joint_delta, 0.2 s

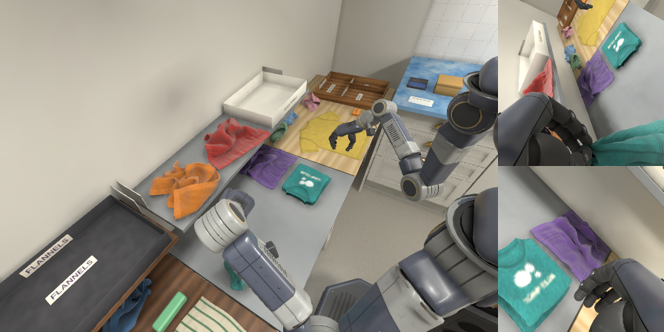R joints 35 7 10 103 28 -87 -51, 402 -379 233, 1 0 -100, 99 17 0, 40, tips 15 19 124, 21 74 125, 4 74 125, -13 75 122, -28 77 109. L joints 51 51 -39 95 73 -98 -74, 510 249 428, 41 3 -91, -7 100 0, 0, tips 15 -44 122, 21 -57 125, 4 -54 124, -13 -51 122, -27 -53 109. Torso joints 796. Base. Camera 250 497 978, 43 -56 -71, -84 -54 -8

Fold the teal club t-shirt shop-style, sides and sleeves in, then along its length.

R500500500500500500500499t500500500i500500500m500499500r500501500l500500500 L494473483494478511494500t502492497i499509497m500501499r500500500l500500500 B500500500
